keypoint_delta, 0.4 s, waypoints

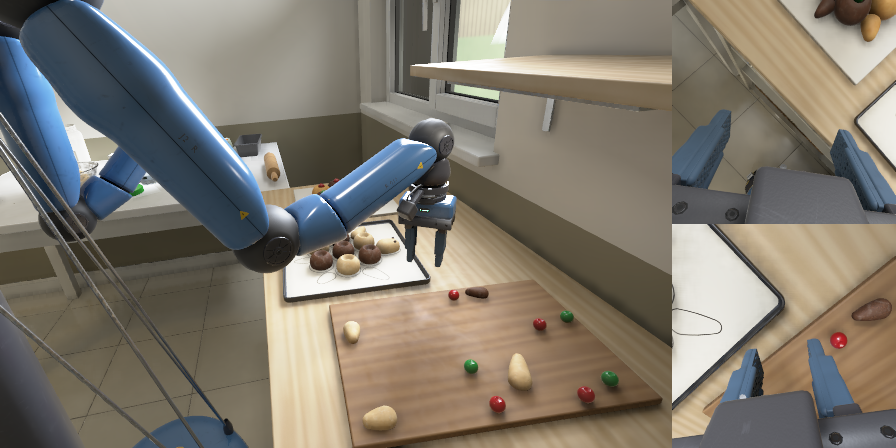R 150 375 626, 0 100 0, 91 0 -41, 43. L -310 286 972, 35 85 39, 74 0 -67, 94. Base. Camera 459, -3 43 90, 100 6 0

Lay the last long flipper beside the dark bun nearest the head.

R558503361500501496502500502 L500500500 B500500500
